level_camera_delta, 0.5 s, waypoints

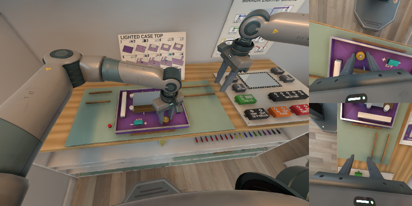R 318 403 441, 0 100 0, -10 0 99, 50. L 56 539 332, -1 100 0, -88 -1 -47, 42. Base. Camera 574, 0 77 63, 100 0 0

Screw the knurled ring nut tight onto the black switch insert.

R500500500 L500500500500481500458 B500500500
